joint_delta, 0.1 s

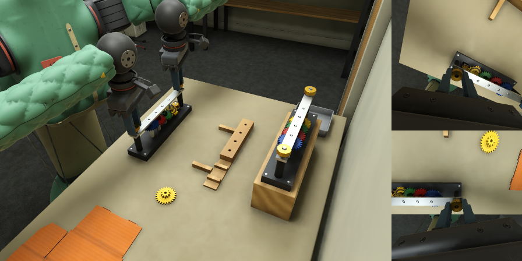R joints 95 35 -82 127 99 -96 -117, 557 -28 107, 0 0 -100, 49 -87 0, 25. L joints 111 57 -97 140 105 -88 111, 494 191 107, 0 0 -100, 49 -87 0, 25. Torso joints 465. Camera 1105 -322 606, -55 52 -66, 71 70 -5

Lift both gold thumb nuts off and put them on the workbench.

R513500511494520490517475 L511501514497521489483475
